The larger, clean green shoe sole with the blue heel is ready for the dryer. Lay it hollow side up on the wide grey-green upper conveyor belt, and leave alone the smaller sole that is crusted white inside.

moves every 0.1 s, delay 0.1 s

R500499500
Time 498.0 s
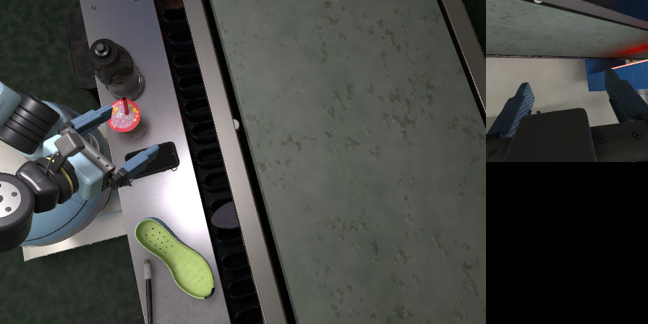C579 R455666296555556562424504565094e342635336

R500504497499500500500
R500512492498500499500
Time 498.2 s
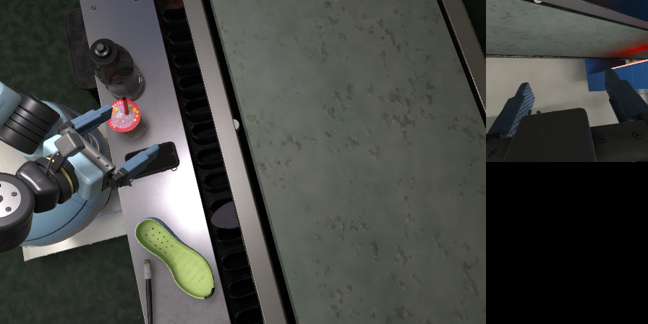C579 R455666296555556561424504565094e342635336

R500520487494501496500
R500526483489502494500
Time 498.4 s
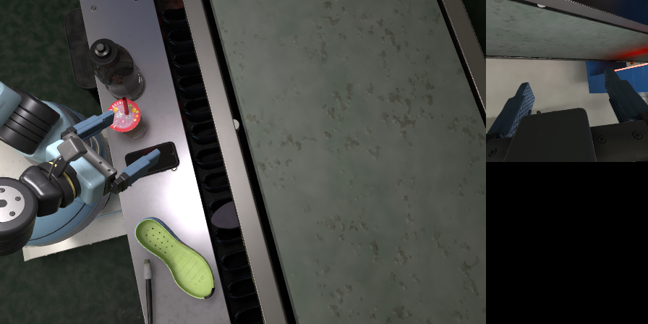C579 R455670293556557560424506565094e343635336

R499528482486503493500
R500528482484502493500
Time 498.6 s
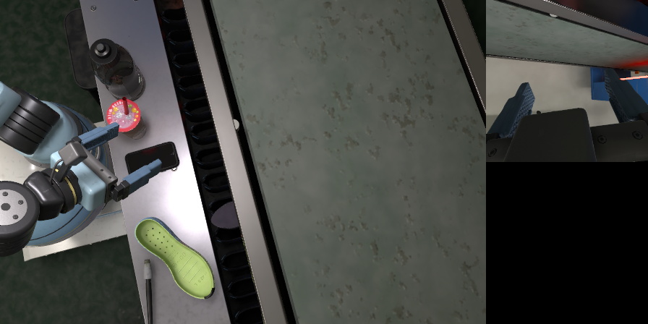C579 R455676290560559554426516565094e342635336

R499526483482502494500
R499526482482502495500
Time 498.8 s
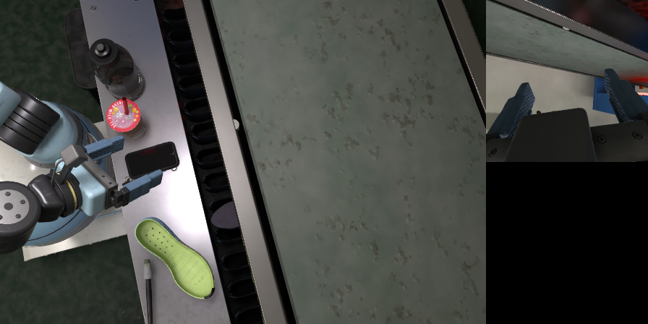C579 R455682286564562546428528563094e341636337

R499526483482501496500
R499527482482500497500
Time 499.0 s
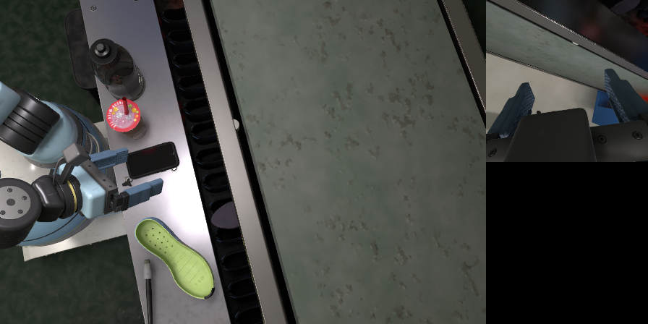C579 R455688282567565536430539560094e339636339

R498527483481500499500
R498527482481500500500
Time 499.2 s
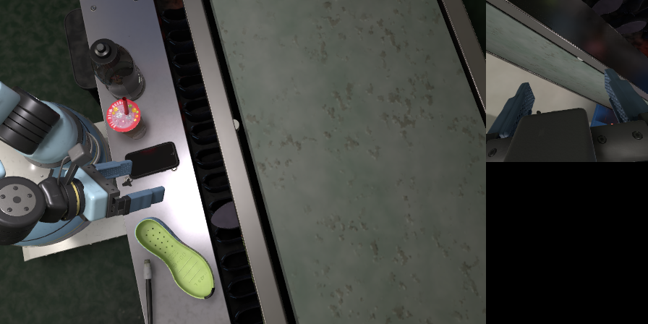C579 R455694278568568527430548554094e338636340

R498527483482499501500
R497528483482498502500
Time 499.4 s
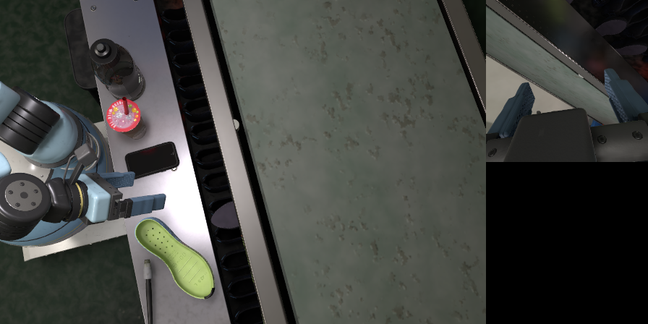C579 R455701275568571518430555546094e337636340

R497528483482497503500
R497528483482497504500
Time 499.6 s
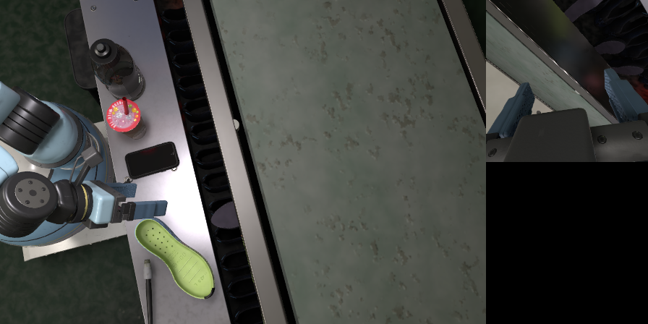C579 R454707271566574510428559537094e337636340

R497529483483496505500
R496529484483496505500
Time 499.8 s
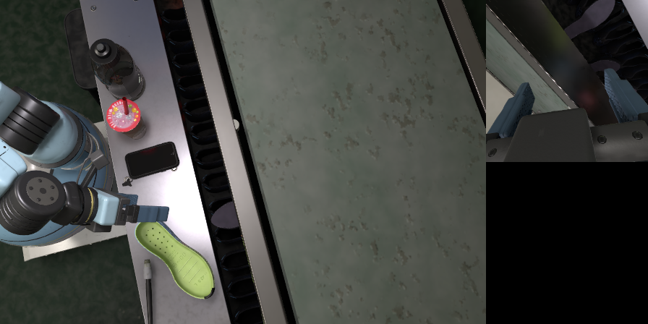C579 R454713267564577501426561527094e338636340

R497530484484495506500
R497530485484494507500
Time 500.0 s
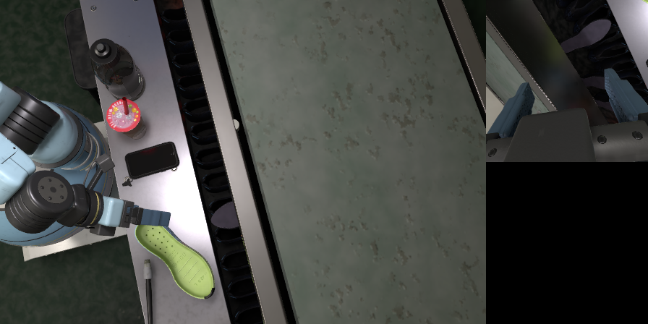C579 R453720264561579494423561517094e340636339

R496531485485494508500
R495530486485493508500
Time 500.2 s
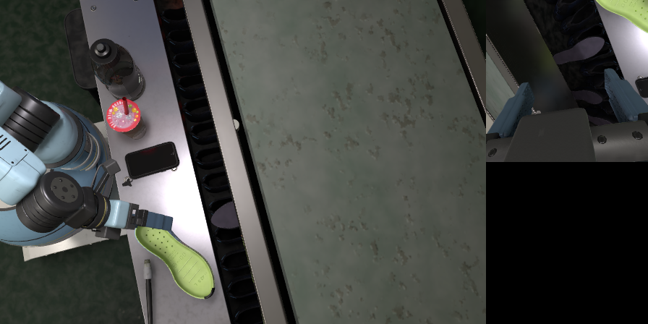C579 R453727261557581487419558506094e343635337

R496531485486492509500
R496531486486492509500
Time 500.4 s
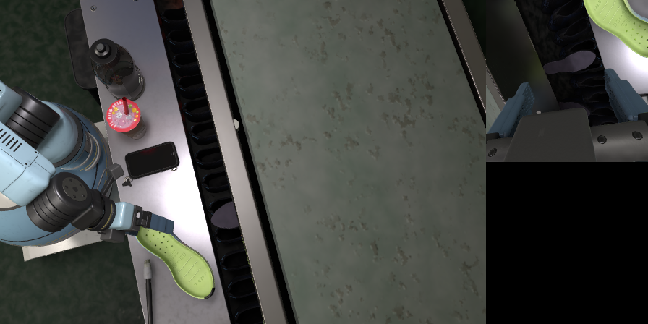C579 R452734257553583481415553495094e346635335

R497532486487491509500
R496532488488490509500
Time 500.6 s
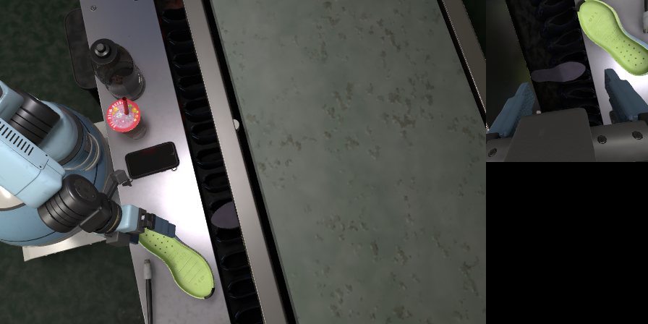C579 R451741254549584476413546484094e350634333

R496533488489489509500
R496532489489489509500
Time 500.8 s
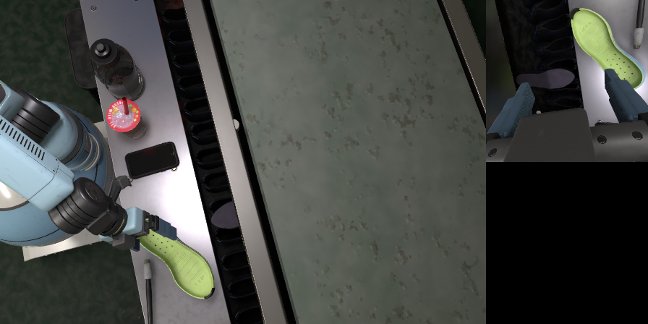C579 R450748252545585473411538474094e355634329

R497532490489488509500
R497532491490487508500
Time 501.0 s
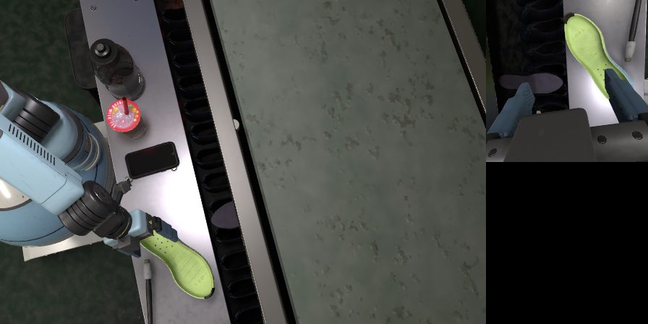C579 R449755249542586469412530463094e360634326

R497532492491487508500
R498532492491487507500
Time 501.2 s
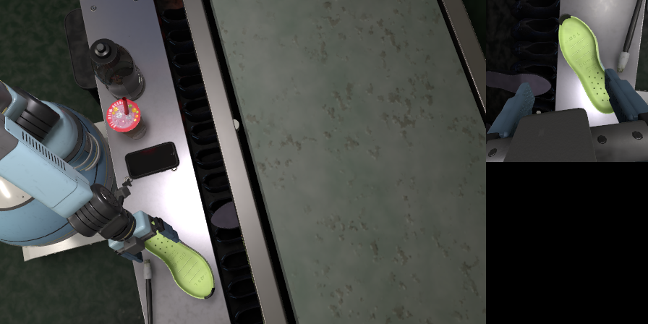C579 R449763248540586467415521452094e366634322

R498529493492487506500
R498525495493488505500
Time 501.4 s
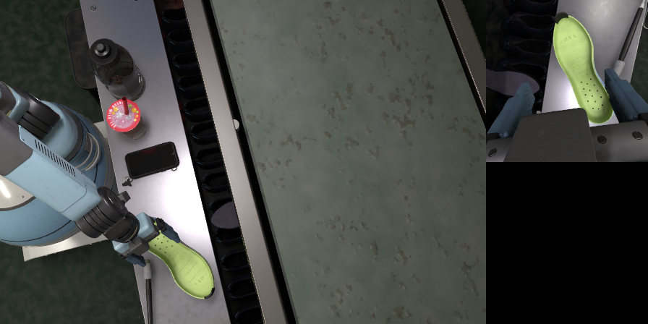C579 R449770246539586466419514443094e372635317

R499521497494489504500
R499523498495490504500
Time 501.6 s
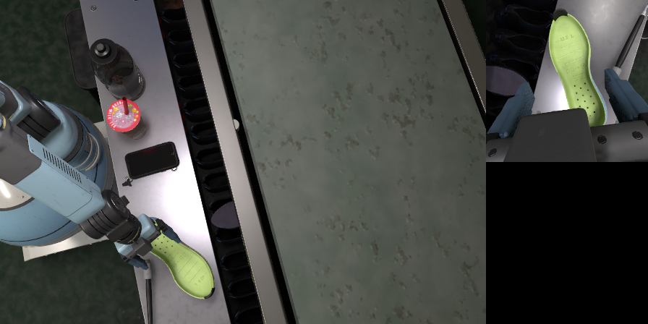C579 R448775245539585465424508435094e376636312

R499527498496490503500
R500525498497492502500
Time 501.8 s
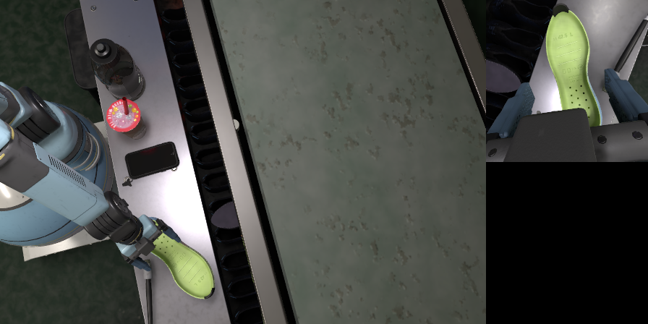C579 R448780245539585464429503430094e379637307

R500519499498496501500
R500510501
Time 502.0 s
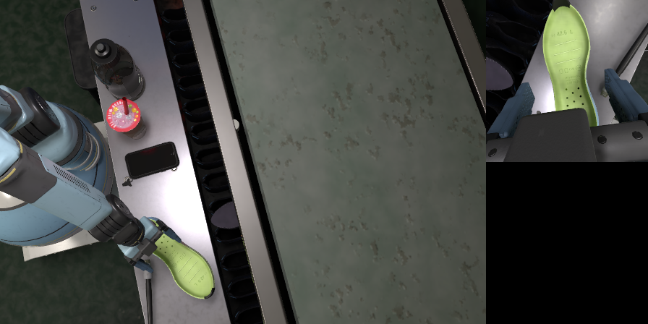C579 R448786244540585465433501426094e382639300

R499503500
R499499500500500500500
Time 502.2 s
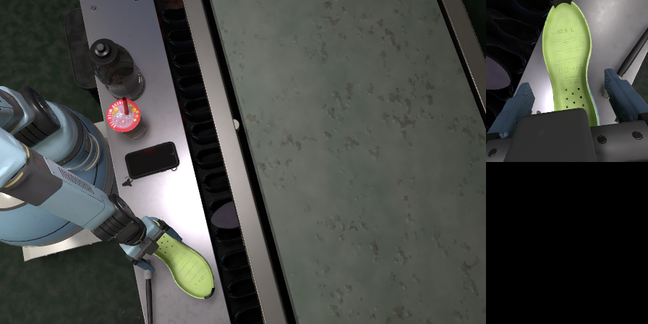C579 R448788244540585465433500426094e384640298

hold
hold
hold
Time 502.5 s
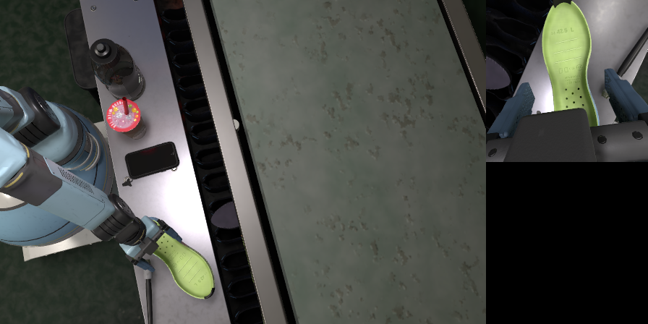C579 R448788244540585465433500426094e384640298

hold
R499498499
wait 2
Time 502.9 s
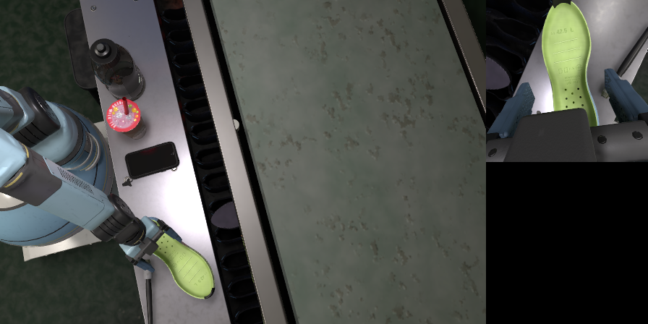C579 R448788244540585465433500426094e384640298

hold
R500506501
R501515501
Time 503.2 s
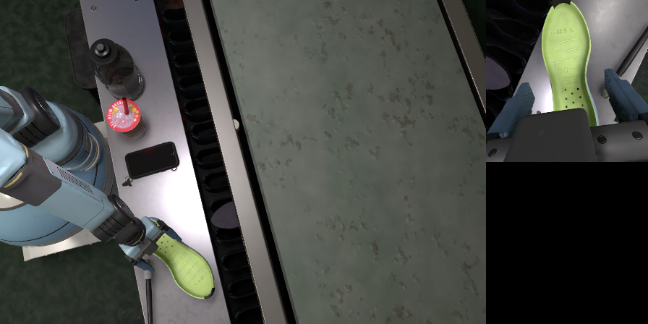C579 R448788244540585465433500426094e384640298

R501527501
R501533502e525518465
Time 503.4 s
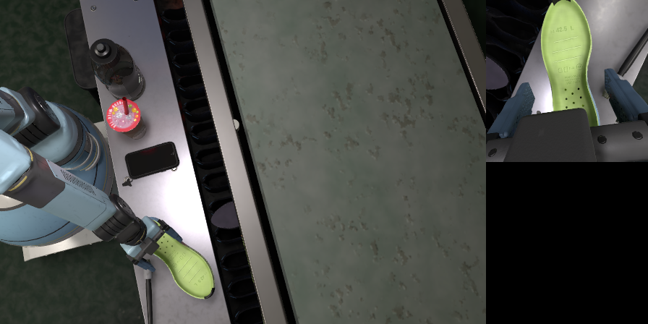C579 R449791244539585465433500426094e387641295

R501534502
R500530501
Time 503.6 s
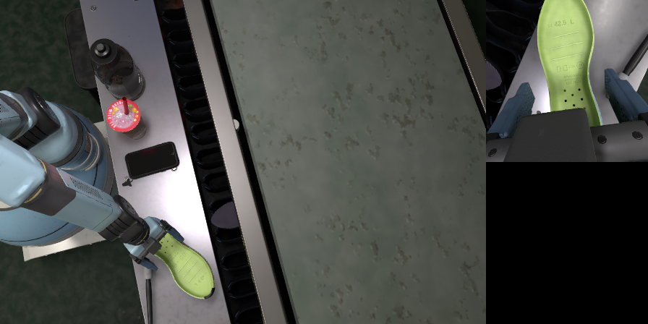C579 R449798245539585465433500426094e392645288

R500525500
R499520500
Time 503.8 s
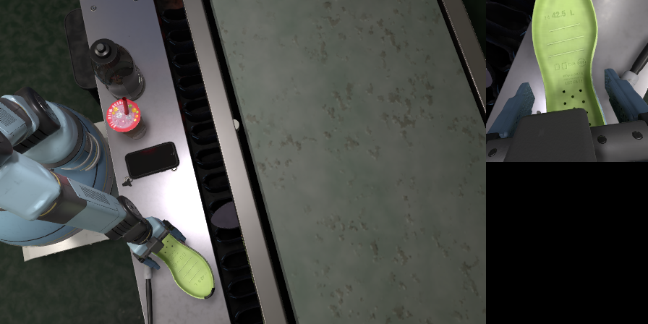C579 R449805245539585465433500426094e397649281

R499513500
R500508500
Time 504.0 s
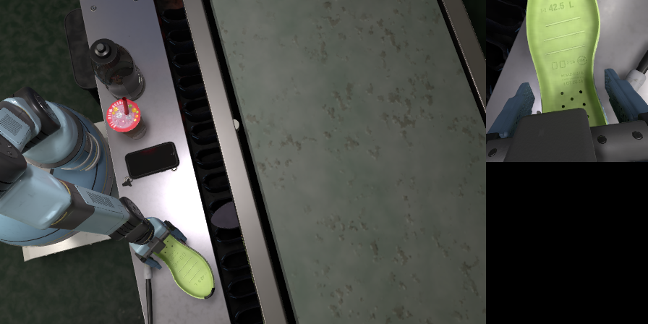C579 R449810245539585465433500426094e400652277

R500503500
R500501500
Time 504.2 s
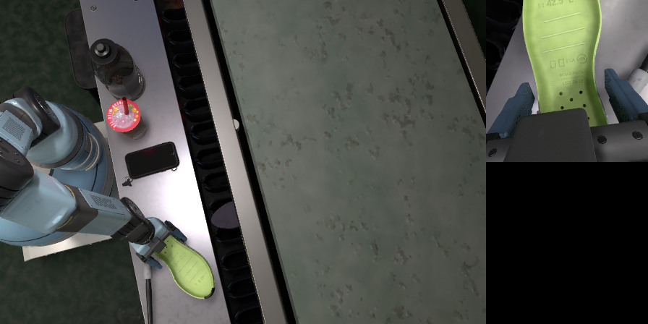C579 R449812245540585465433500426094e402654275

hold
R500499500500500500460
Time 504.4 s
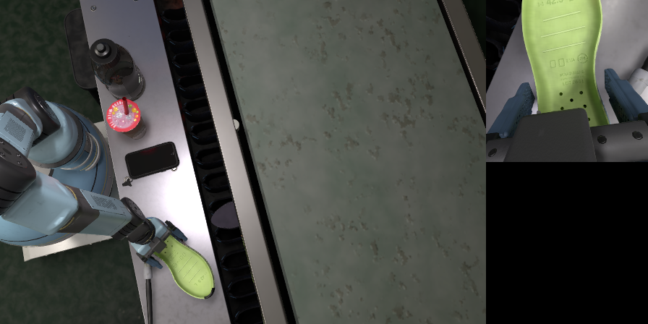C579 R449813245539585465433500426094e402654274

R499498500500500500460
R499498500500500500460
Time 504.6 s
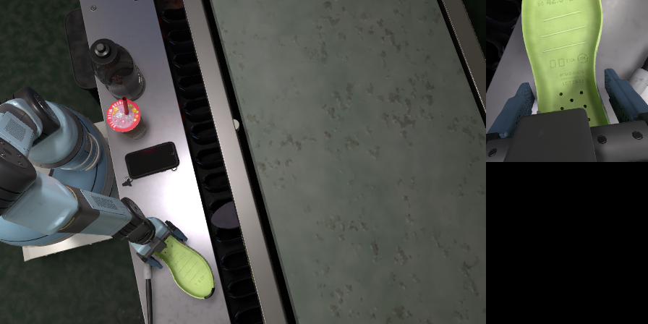C579 R449813245539585465433500426092e402654274

R499499500500500500465
R500499500
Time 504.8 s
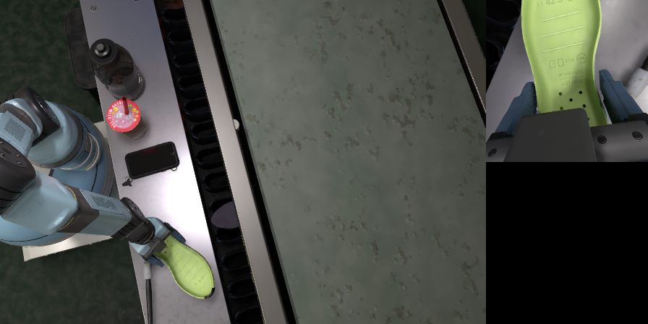C579 R449812245539585465433500426080e402654274

hold
hold
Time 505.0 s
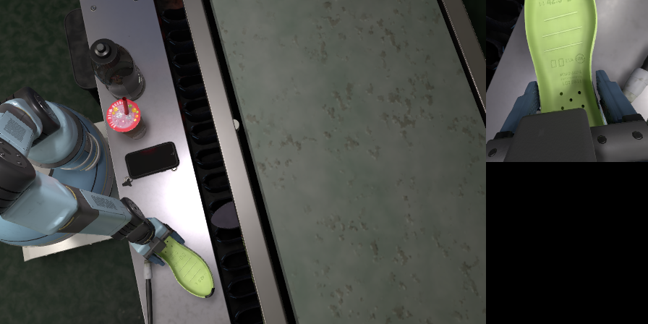C579 R449812245539585465433500426071e402654274

hold
hold
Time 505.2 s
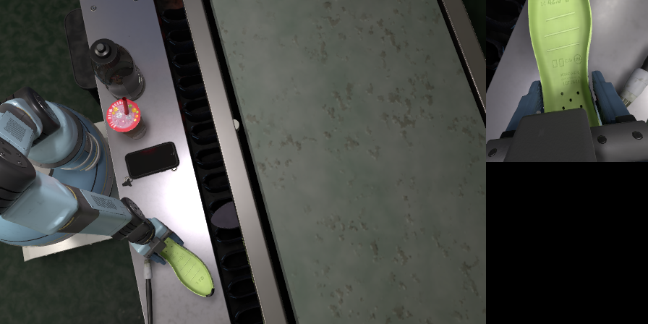C579 R449812245539585465433500426062e402654274

hold
hold
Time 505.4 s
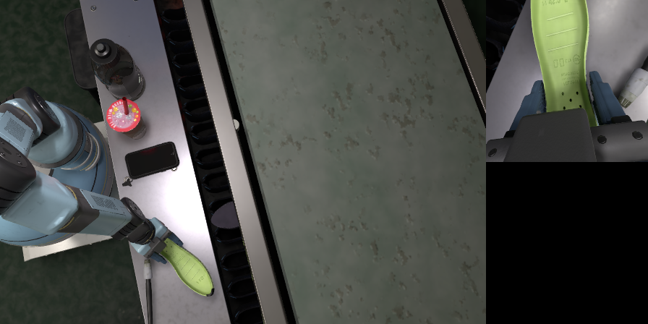C579 R449812245539585465433500426057e402654274

R500492500
R499482500
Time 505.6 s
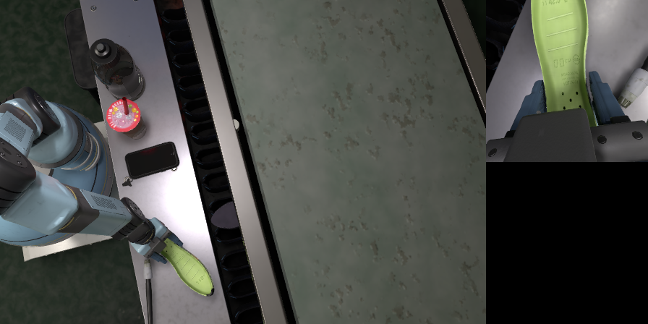C579 R449812245539585465433500426056e402654274

R498469500
R498458500
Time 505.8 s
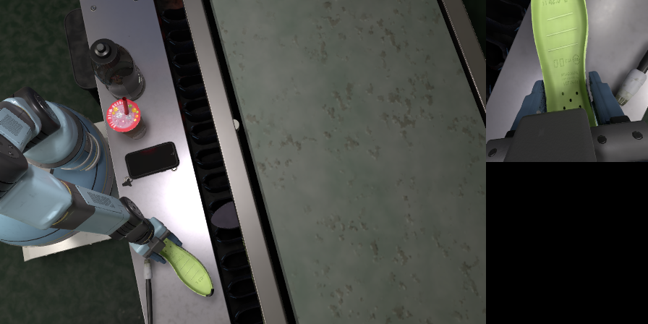C579 R449808245539585465433500426056e400652277

R497449501
R497445501
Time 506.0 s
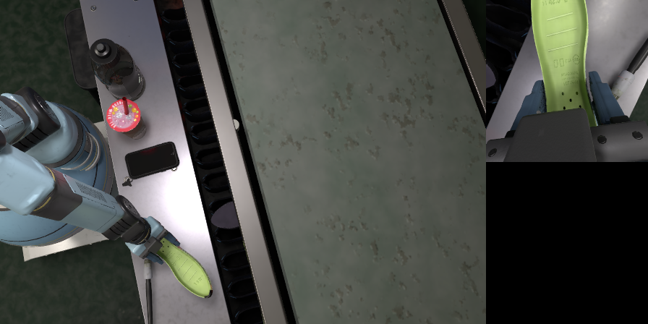C579 R448798245539585465433500426056e394646286

R497444501
R497444501
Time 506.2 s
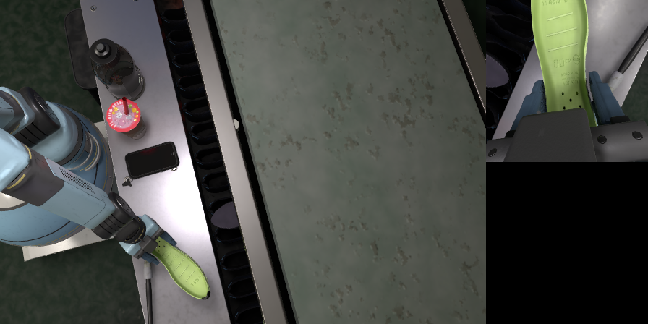C579 R448787245539585465433500426056e385640297

R497444502
R499444503
